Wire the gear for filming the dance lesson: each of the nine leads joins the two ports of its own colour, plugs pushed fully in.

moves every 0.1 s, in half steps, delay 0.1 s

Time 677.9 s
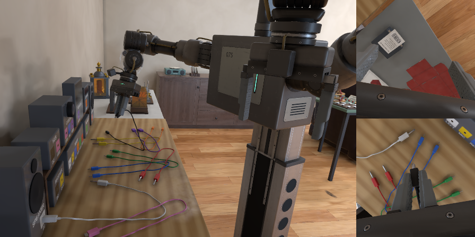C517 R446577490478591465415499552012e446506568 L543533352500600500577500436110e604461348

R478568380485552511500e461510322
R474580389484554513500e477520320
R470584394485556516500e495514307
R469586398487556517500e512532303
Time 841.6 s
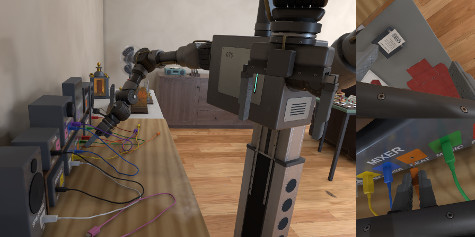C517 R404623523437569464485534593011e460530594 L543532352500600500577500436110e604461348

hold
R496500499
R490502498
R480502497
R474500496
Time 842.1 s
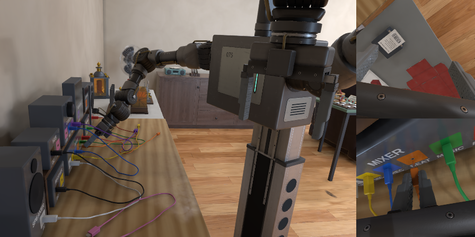C517 R403623523437569464485534593011e460531593 L543532352500600500577500436110e604461348

R467498496
R464500495
R462500494
R455500494
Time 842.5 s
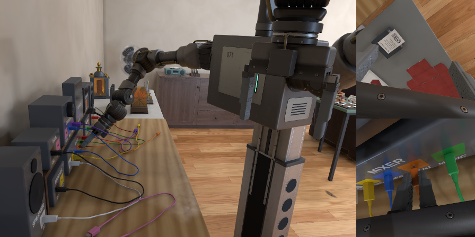C517 R400623522438570464484534593011e459530592 L544532352500600500577500436110e604461348

R459500495
R463500496
R477500498 L488502498
R494500500
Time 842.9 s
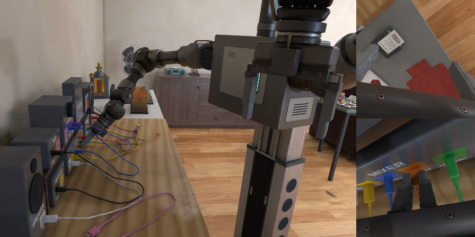C517 R399623522440571464484534593011e458530591 L544532352500600500577500436110e604461348

R500500500
R504500500 L497500501
R504500500
hold
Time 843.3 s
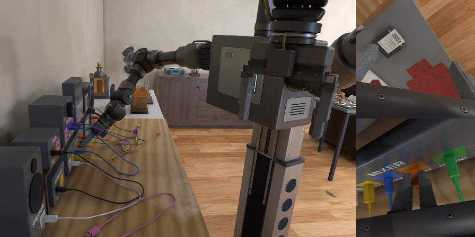C517 R399623522437569464485534593011e459531592 L543532352500600500577500436110e604461348

hold
R504500500499500502511 L498500499
hold
R504500500500500500500 L502500501
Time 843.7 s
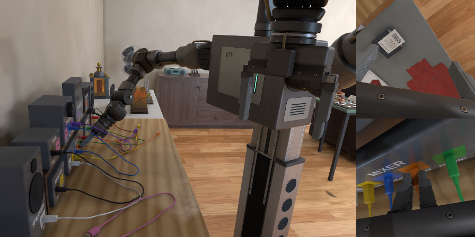C517 R399623522437569464484534593011e459531592 L543532352500600500577500436110e604461348

hold
R506496500
R526478506500498494500
R549456517503500486500e524460539
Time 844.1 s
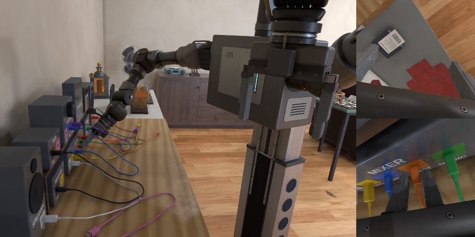C517 R401622522437569464485534593022e460530594 L543532352500600500577500436110e604461348

R569442548506508472500e540446558
R580444582510518463507e552448565
R576456613511532461500e562462567
R571470628510544468500e562474562
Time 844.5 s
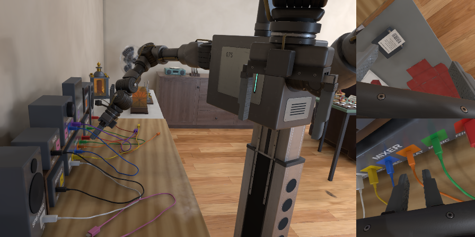C517 R414612533448581471497532595029e469521606 L543533352500600500577500436110e604461348

R561482635510552474500
R557490640510556480500 L498500499
R556494644511558483500
R553498645509560487500
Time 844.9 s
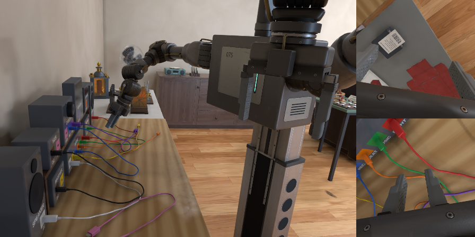C517 R426609559456590492534524591029e482519616 L543532352500600500577500436110e604461348

R552502644511564489500
R551506646513564490500
R548510647516566491500e542508525
R548514647517566494500e534504517
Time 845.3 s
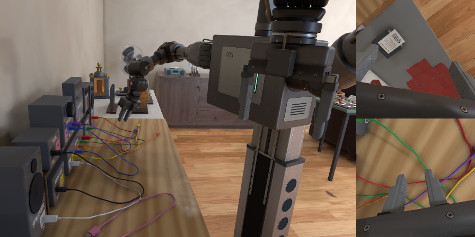C517 R435609586464592515569515571029e493520623 L543532352500600500577500436110e604461348

R545518644521566495500e515500510
R545524644525566497500e498496499
R540530631531562497500e465496484
R535536614539556500500
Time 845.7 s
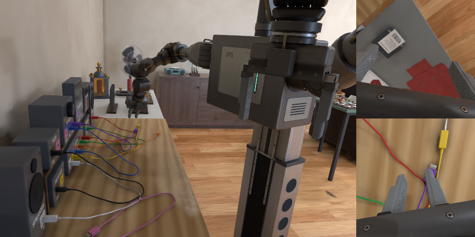C517 R444613613479589540593506537029e494520623 L543532352500600500577500436110e604461348

R523538580540538501500
R514534546538522502500
R507520520525510501500
hold
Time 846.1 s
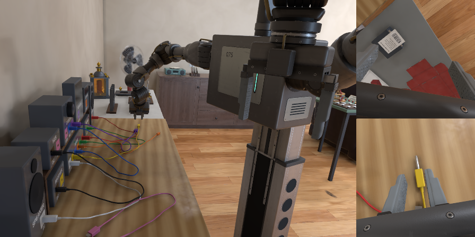C517 R448620627490576564599500515029e480522614 L543532352500600500577500436110e604461348

R501500503504502501500
hold
hold
hold
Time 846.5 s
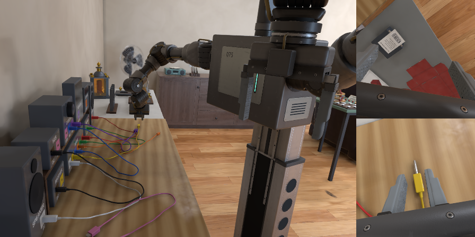C517 R449620628491574566599500514029e479522613 L543532352500600500577500436110e604461348

hold
R501500498
R501500498
hold
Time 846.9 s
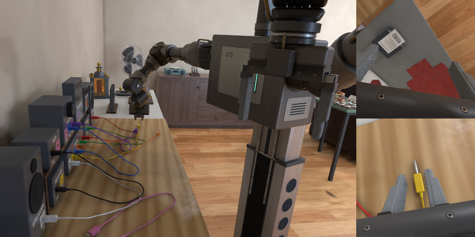C517 R449620628491574566599500514029e478522613 L543532352500600500577500436110e604461348

R498500499
hold
hold
hold
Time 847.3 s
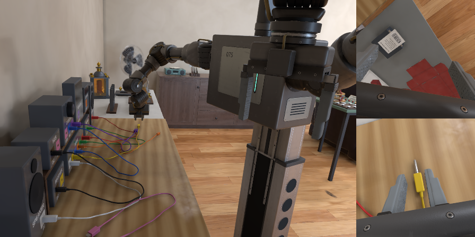C517 R448620628491574566599500514029e478522613 L543532352500600500577500436110e604461348

R502516501
R501532503
R499544502
R497544501
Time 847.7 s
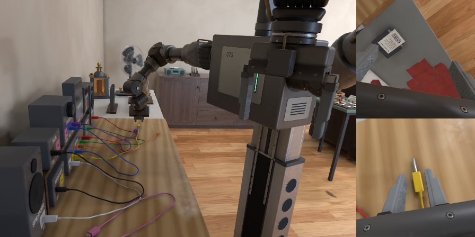C517 R448625628491574566599500514029e476524611 L543532352500600500577500436110e604461348

R500536500e488520487
R502528501
R502516501
hold
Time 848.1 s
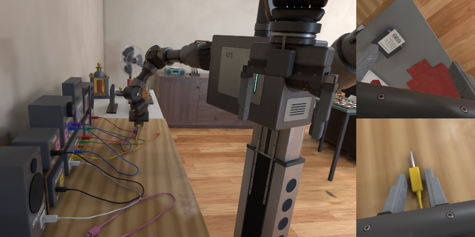C517 R448631628491574566599500514029e473527609 L543532352500600500577500436110e604461348

hold
R501500498500500500471
hold
hold
hold
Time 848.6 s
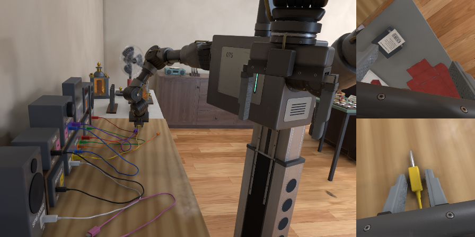C517 R449631628491574567599500514019e473527609 L543532352500600500577500436110e604461348

hold
hold
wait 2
R497468492492496499500
R494438483480492497500
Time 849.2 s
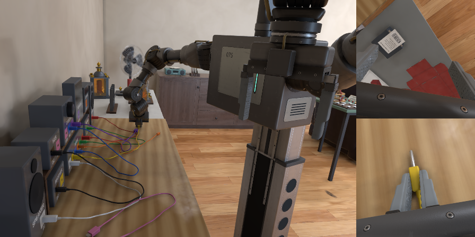C517 R448631628491574566599500514014e474526610 L543532352500600500577500436110e604461348

R490420466464484493500
R486422452450478489500
R484428436441474486500
R487434422440472483500
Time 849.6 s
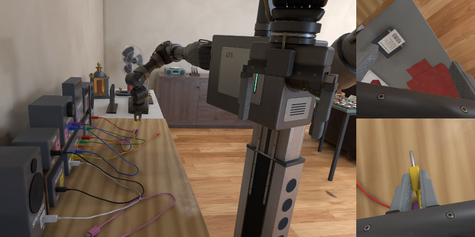C517 R446616621489589544597500525014e493518623 L543532352500600500577500436110e604461348

R498442399447468482500
R511448376454466480500
R525460362464466482500
R535470359473470485500
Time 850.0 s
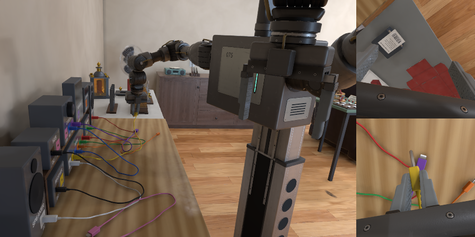C517 R446605601495599510590500544014e497517624 L543532352500600500577500436110e604461348

R541480359481472488500
R544484363487474489500
R547490362491474490500
R546492363494474493500
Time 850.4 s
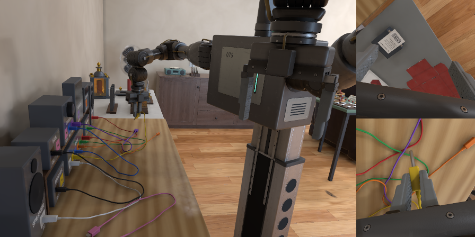C517 R454601574501600498580500560014e487517620 L543532352500600500577500436110e604461348

R544496363495474496500
R538496362499474497500e391504417
R530500361500472500500e377496390
R520502360503470503500e370476360 Le500498500
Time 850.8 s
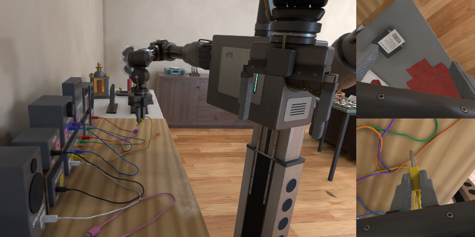C517 R462600548503600497568500573014e468518604 L543532352500600500577500436110e604461348

R512506359505468508500e372456326 Le499500502
R501506363508468512500e386438300
R492506366511466517500e410434277
R481510366512466524500e436454272
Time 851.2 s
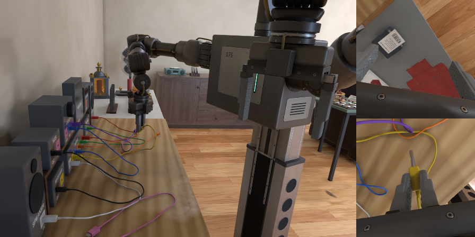C517 R464601522497600502551500586014e445508567 L543532352501600500577500436110e604461348

R471514364512462530500e464472272
R460518369511462532500e494478281
R449518371511460538500e512490297
R442522373509460542500e529500314
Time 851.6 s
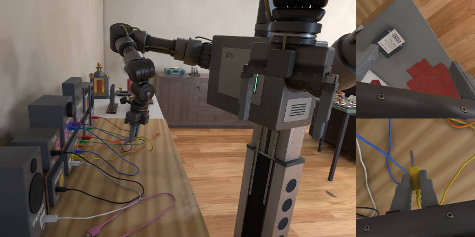C517 R457604496477597507528500596014e442503525 L543532352500600500577500436110e604461348

R438526371506458545500e542512330
R433530373504460546500e547526355
R428530376499460547500e544544386
R422534384497462542500e527562429
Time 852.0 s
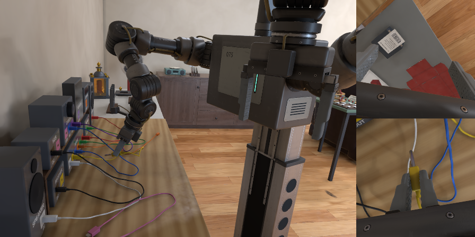C517 R445609471448586501502500600014e450507496 L543533352500600500577500436110e604461348

R415544409496470533500e509570478
R410554438496482522500e487584523
R420554467498492512500e477584549
R439546487e478574556
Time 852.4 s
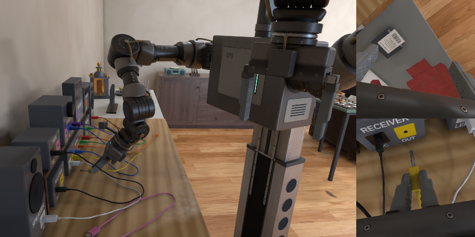C517 R429618454433574490485500599014e450522495 L543532352500600500577500436110e604461348

R464528499e485542539
Re492516521
hold
R501500503
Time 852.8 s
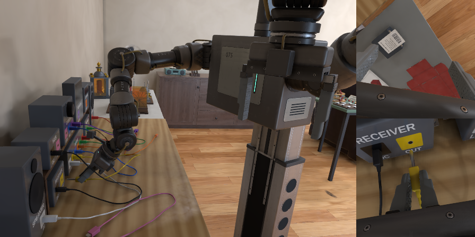C517 R423623453433573489484500599014e449527500 L543532352500600500577500436110e604461348

hold
hold
hold
R499500502
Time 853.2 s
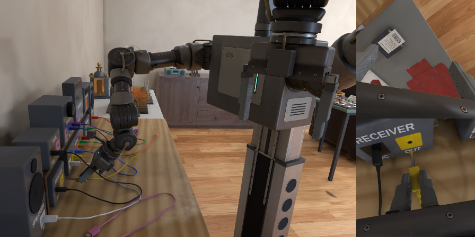C517 R423623453433573489484500599014e449528500 L543532352500600500577500436110e604461348

R501500503
hold
hold
hold
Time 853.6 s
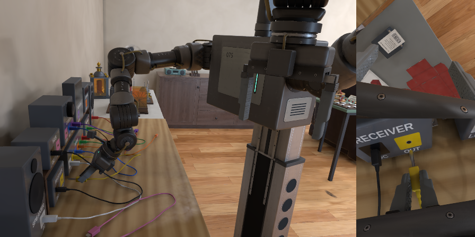C517 R423623454433573489484500599014e448528500 L543532352500600500577500436110e604461348

hold
R500500500
R494500498
R484500496501500498500e496504511
R478500496e493508519
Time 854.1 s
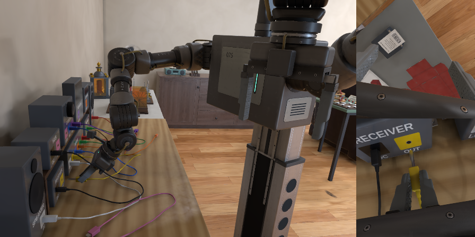C517 R422623453433573489484500599014e448528501 L543532352500600500577500436110e604461348

R477500498e491510522
R477502498e494508517
R475502497
R472500496
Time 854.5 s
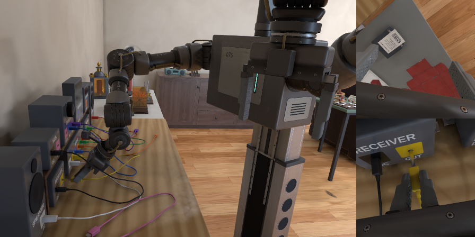C517 R418623452433574489484500599014e447529504 L543532352500600500577500436110e604461348

R467500496
R464500495
R459500495
R453500495
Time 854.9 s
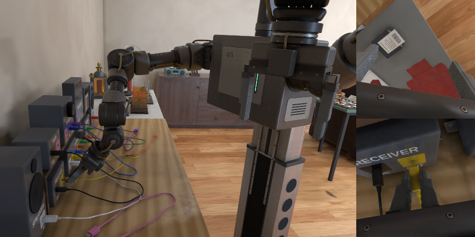C517 R414623452434574489484500599014e447529505 L544532352500600500577500436110e604461348

R449500493
R453500495
hold
R465500497
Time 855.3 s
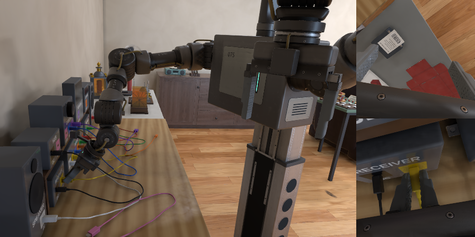C517 R411623451436576490483499599014e447529505 L545532353500600500577500436110e604461348

R485500501
R496500500
R502500501
R504498501
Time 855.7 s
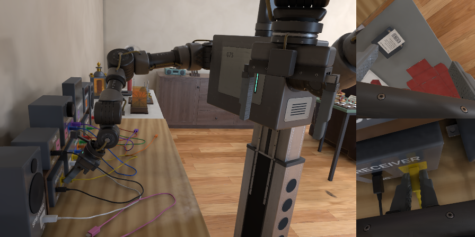C517 R411623451435575489484500599014e447529505 L543532352500600500577500436110e604461348

hold
hold
hold
R504498501499500504511
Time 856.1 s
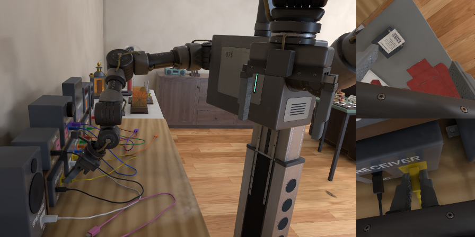C517 R411623451434575489484500599014e447529505 L543532352500600500577500436110e604461348

hold
hold
hold
R515490501
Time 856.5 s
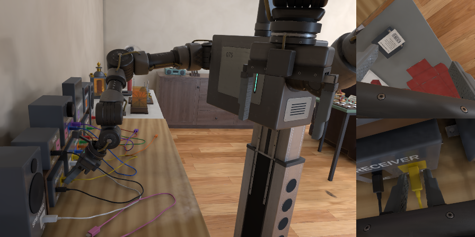C517 R412623452433574489484500599025e447529505 L543532352500600500577500436110e604461348

R536472505
R565454508e500472489
R593444510500498500500e506464472
R609440501500496500512e520442437
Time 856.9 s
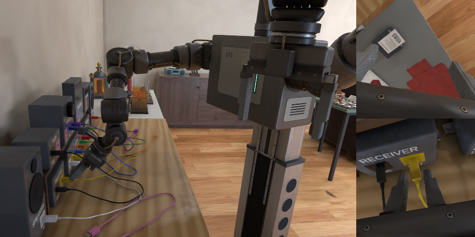C517 R420617453433574488483501599025e447525504 L543532352500600500577500436110e604461348

R614438494502492501500e541416404
R612436483502490501500e566388380
R611438474503486499500e584386378
R606440459503480499500e594396389
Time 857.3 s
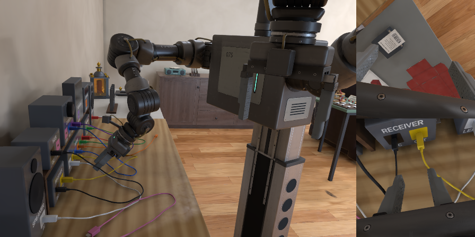C517 R442605451434574484477501597037e457507484 L543532352500600500577500436110e604461348

R600444440503474499500e587420413
R586454417502468501500
R570468396501462498500e532482474
R545490382501458498500e499514497
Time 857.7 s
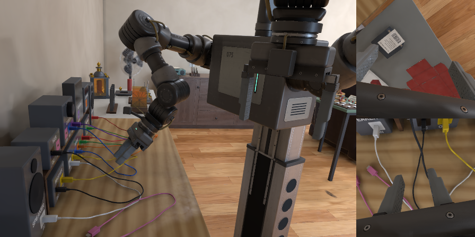C517 R460595438438574473459500591037e470496471 L543532352500600500577500436110e604461348

R518514374501456498500e469546520
R492540381500458500500e460568525
R470560394498464499500e459580527
R456576414498472499500e463592535
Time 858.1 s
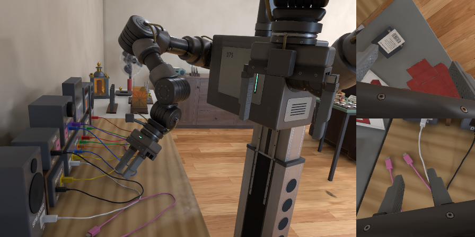C517 R464598417447575459438499579037e466503474 L543532352500600500577500436110e604461348

R446588434498480499500e468596528
R447588458498486499500e477600532
R454580476497492501500
R468558490
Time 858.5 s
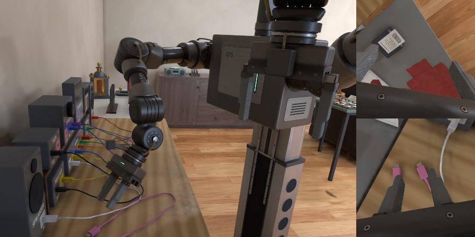C517 R455613403454575452428500569037e461520478 L543532352500600500577500436110e604461348

R482530497
hold
hold
hold
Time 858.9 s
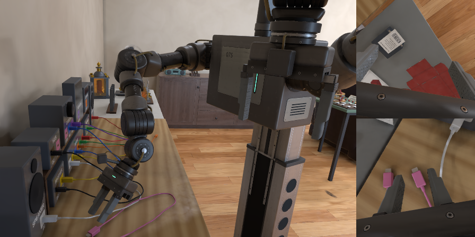C517 R451621402455574451427500568037e461527480 L543532352500600500577500436110e604461348

R496516499500498500500e496522509
R493532495e501542509
R491542495e503546508
R493540495
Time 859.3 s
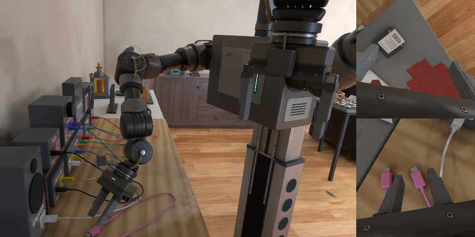C517 R450625401455574451426500567037e461533481 L543532352500600500577500436110e604461348

R499534497
R501528498
R502516501
hold
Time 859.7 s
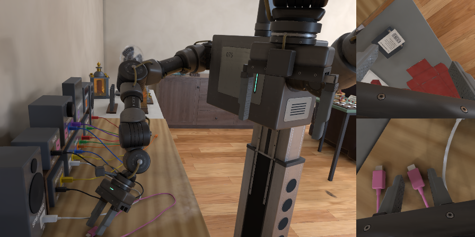C517 R450631400455574450426500567037e462537481 L543532352500600500577500436110e604461348

R499502502500500500463
hold
hold
hold
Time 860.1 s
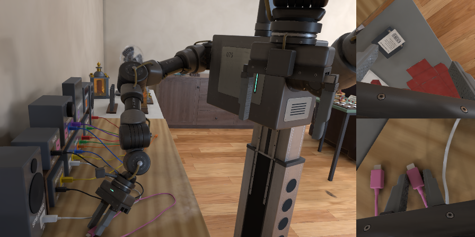C517 R450631401455574450426500567017e462537481 L543532352500600500577500436110e604461348

hold
hold
R508470501
R518436505501500498500
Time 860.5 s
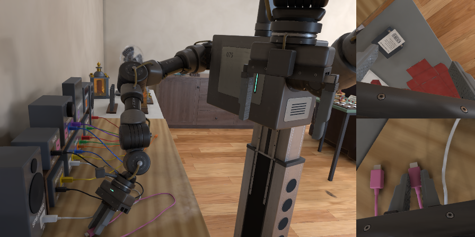C517 R450630401455574450426500567017e462537481 L543532352500600500577500436110e604461348

R530400512501502498500
R538386523503506499500e484422502
R542380536503510497500e491418501
R542380546503516497500e498416493
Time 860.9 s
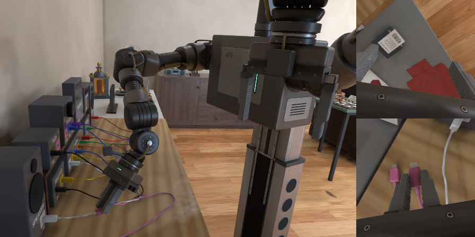C517 R457610405455575452428501569017e458523482 L543532352500600500577500436110e604461348

R538386562506522496500e506416490
R533394577506526496500e521390480
R521406596506534496500e536358478
R506422612505540498500e556338477
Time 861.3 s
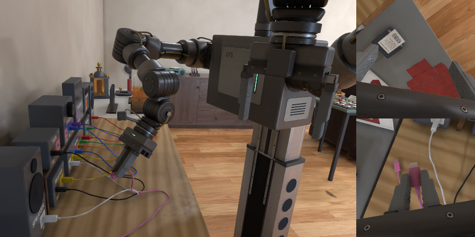C517 R464589419450578461440501580017e461502480 L543532352500600500577500436110e604461348

R482444626504548501500e562354483
R457464629503550503500e543400499
R426488615502548505500e503456520
R398508593500540506500e468500539
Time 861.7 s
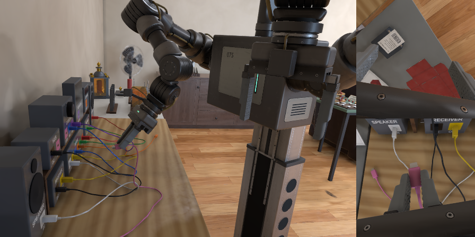C517 R457581441440577479466499594017e468482480 L544532352500600500577500436110e604461348

R377524564497530507500e448524553
R372530537497520507500e437542564
R375528512499512504500
R385524498499506502500e446552563
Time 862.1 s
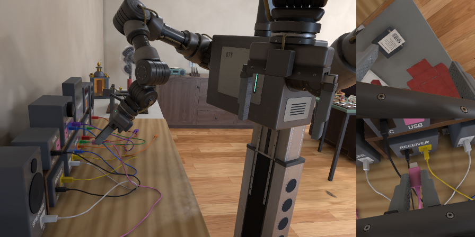C517 R433586450434575488482499598017e457489491 L543532352500600500577500436110e604461348

R405516491e455550556
R426512491e465546546
R458504492e481528527
hold
